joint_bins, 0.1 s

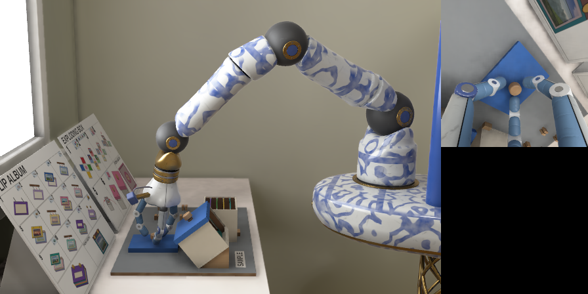R joints -44 54 -19 86 8 33 82, 573 256 40, 23 -8 -97, 56 -81 20, 32, tips 0 -24 146, 20 12 147, -21 12 147. Torso joints 524. Base. Camera -2 1423 528, 32 -92 -21, -94 -33 1

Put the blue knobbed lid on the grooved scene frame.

128 128 128 128 128 128 128 40 128 129 128 127 128 128 128 128 128 128 128 128 128
